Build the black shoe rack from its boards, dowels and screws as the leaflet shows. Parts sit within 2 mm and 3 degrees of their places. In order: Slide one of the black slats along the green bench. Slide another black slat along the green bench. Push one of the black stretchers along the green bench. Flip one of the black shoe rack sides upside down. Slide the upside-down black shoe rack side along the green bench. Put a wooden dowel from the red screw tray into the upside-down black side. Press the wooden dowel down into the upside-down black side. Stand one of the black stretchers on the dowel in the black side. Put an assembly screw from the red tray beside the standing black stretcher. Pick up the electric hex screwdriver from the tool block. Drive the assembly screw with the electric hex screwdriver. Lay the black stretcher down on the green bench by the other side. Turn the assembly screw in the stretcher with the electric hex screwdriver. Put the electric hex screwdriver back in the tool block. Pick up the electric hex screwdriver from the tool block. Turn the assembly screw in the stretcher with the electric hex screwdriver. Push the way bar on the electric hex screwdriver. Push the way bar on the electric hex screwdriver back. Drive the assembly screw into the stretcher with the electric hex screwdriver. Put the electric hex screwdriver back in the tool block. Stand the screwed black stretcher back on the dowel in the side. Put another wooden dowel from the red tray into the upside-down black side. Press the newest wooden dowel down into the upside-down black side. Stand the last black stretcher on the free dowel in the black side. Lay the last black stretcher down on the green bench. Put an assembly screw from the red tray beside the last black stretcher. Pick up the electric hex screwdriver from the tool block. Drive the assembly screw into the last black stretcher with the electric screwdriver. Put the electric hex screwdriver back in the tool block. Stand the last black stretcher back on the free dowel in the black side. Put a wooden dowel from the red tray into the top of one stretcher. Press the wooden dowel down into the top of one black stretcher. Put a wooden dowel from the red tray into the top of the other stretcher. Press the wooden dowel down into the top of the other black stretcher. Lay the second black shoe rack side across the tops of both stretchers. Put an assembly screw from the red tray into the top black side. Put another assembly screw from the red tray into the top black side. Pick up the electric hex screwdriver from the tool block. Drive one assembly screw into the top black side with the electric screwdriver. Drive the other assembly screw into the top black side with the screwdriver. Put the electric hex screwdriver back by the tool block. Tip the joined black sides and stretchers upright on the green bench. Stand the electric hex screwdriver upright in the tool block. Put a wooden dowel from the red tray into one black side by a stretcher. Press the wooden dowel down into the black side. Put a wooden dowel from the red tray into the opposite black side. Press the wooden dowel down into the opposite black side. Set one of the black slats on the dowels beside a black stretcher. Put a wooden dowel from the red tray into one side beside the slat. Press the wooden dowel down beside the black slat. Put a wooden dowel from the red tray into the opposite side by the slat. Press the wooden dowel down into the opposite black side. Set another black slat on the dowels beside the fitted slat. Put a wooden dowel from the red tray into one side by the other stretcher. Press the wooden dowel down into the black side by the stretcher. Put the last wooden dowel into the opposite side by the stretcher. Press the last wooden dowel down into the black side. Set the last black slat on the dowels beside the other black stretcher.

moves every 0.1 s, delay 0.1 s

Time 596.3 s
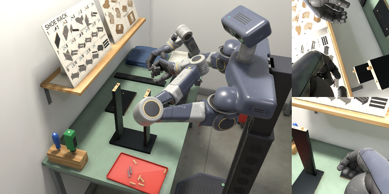C537 R516679540484587453405501532050t515514625i521579625m504579626r488580622l472582609e581694596 L509662491416552484519501402007t518469606i518437608m506457574r490460566l478461560e504649420

hold
hold
B500496500
B500488500
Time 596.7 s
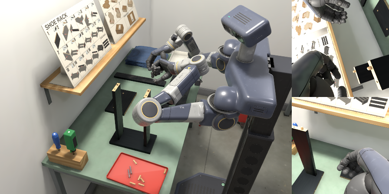C537 R516679540484587453405501532050t515514625i521579625m504579626r488580622l472582609e582694596 L509662491416552484520501402007t518469606i518437608m506457574r490460566l478461560e503651422

B501478500
B502467499
B502457499
B502450500
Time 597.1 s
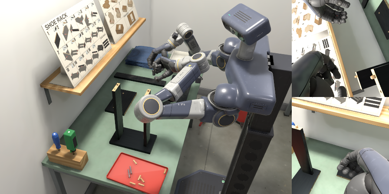C537 R518679548485587453405501532050t515514625i521579625m504579626r488580622l472582609e584694605 L511662498416552484519501402007t518469606i518437608m506457574r490460566l478461560e505650430

B502445500
B502440499
B502438499
B502438499
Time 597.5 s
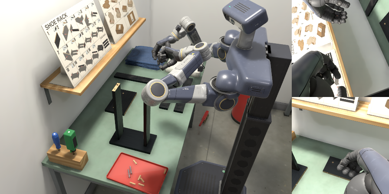C537 R526679572484587453405501533050t515514625i521579625m504579626r488580622l472582609e591694628 L518662523416552484519501402007t518469606i518437608m506457574r490460566l478461560e512651453

B502439499
B502443499
B502448500
B502455500
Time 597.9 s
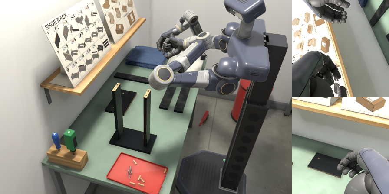C537 R534680599484587453406501533050t515514625i521579625m504579626r488580622l472582609e599694654 L526662549416552484519500402007t518469606i518437608m506457574r490460566l478461560e520651479

B502464499
B501474499
B501484500
hold
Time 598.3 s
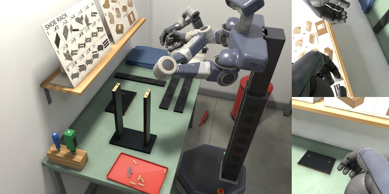C537 R539680615484587453406501533050t515514625i521579625m504579626r488580622l472582609e604694670 L531662566416552484519500402007t518469606i518437608m506457574r490460566l478461560e524651495

hold
hold
hold
hold
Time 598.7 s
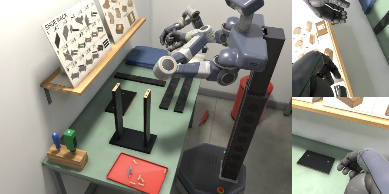C537 R538679615484587453406501533050t515514625i521579625m504579626r488580622l472582609e604694671 L531662566416552484519501402007t518469606i518437608m506457574r490460566l478461560e525651496

hold
hold
hold
hold
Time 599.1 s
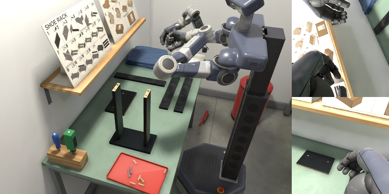C537 R539680616484587453406501533050t515514625i521579625m504579626r488580622l472582609e605694671 L531662567416552484519500402007t518469606i518437608m506457574r490460566l478461560e525650497

hold
R501499499 L501499499
R501494500e500494500 L501494500e500495499
R501486500e500487500 L501486500e500487499
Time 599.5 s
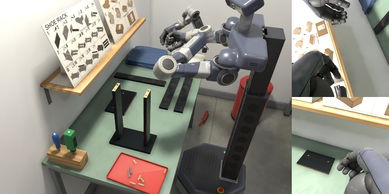C537 R539679616484587453406501533050t515514625i521579625m504579626r488580622l472582609e604694671 L531662566416552484519501402007t518469606i518437608m506457574r490460566l478461560e525651497

R501482499e500483499 L502482499e500483500
R502484499e500485499 L502484499e500485499
R501491499e501492500 L501491499
R501497499
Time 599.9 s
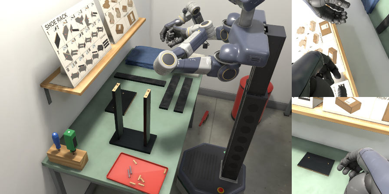C537 R539673616484587453406501533050t515514625i521579625m504579626r488580622l472582609e604688671 L531655566416552484519501402007t518469606i518437608m506457574r490460566l478461560e525644497

hold
hold
hold
L502499499
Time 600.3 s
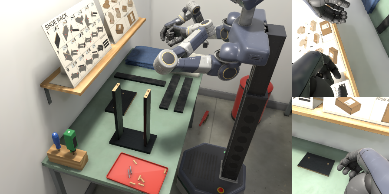C537 R539672616484587453406501533050t515514625i521579625m504579626r488580622l472582609e605687671 L531655566416552484519501402007t518469606i518437608m506457574r490460566l478461560e525643497

Lt500501502i499498503
Lt500509511i498488513
Lt500525518i497472517
Lt498537515i498463511
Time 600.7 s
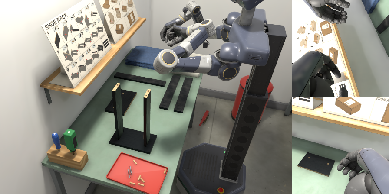C537 R539672616484587453406501533050t515514625i521579625m504579626r488580622l472582609e605687671 L531655566416552484519501402016t518474613i516429618m506457574r490460566l478461560e525643497

Lt500534505i500474503
Lt498520499i501486498
Lt498508498
hold
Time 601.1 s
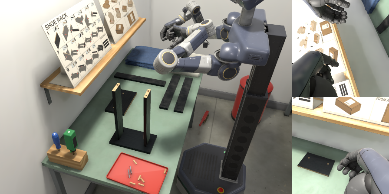C537 R539672616484587453406501533050t515514625i521579625m504579626r488580622l472582609e605687671 L531655566416552484519501402070t516511623i515396624m506457574r490460566l478461560e525643497

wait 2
Ri500501500
Rt500495501i499506502m500492496r500496499l500499500
Rt500486501i497515501m501474482r500478490l502488499
Rt500479499i495521499m502466463r501464472l505468488
Rt500479498i495519497m502475457r502467455l506460467
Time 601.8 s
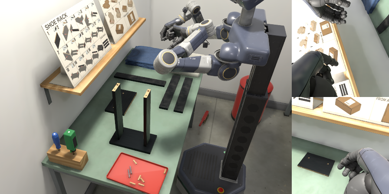C537 R539672616484587453406501533054t515509625i520587627m504568620r488572619l473579609e605687671 L531655566416552484519501402072t515512623i515395624m506457574r490460566l478461560e525643497

Rm501490469r502483456l504471457
Rm500498488r501496474l501490467
Rm500500495r501500494l501499485
Rr500500498
